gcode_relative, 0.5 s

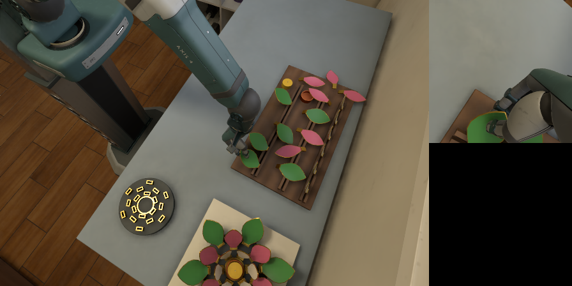R 653 -31 63, 59 -13 -80, -78 17 -60, 1, tips 15 38 124, 21 54 125, 4 55 125. Base. Camera 701 -266 710, -21 32 -92, 89 46 -4

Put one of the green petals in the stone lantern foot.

G91 G1 X0.4 Y0.1 Z11.0 A0.0 B0.0 C0.0 S0.3
M100 (middle) -0.1 -1.4 -0.4
